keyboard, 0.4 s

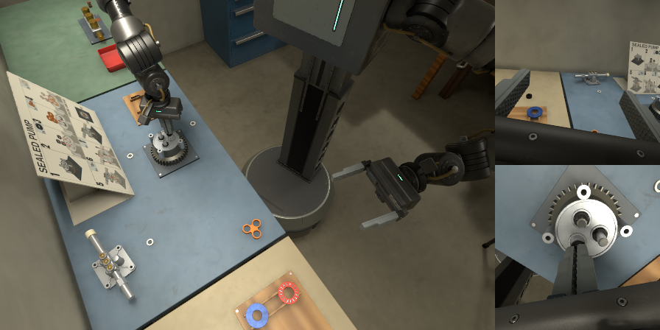R -244 747 608, 0 100 -2, -100 0 8, 2. L 223 564 274, -94 7 -33, -33 5 94, 110. Base. Camera 868, 1 84 54, 100 -1 0

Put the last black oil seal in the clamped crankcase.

R> a2 f5 z4
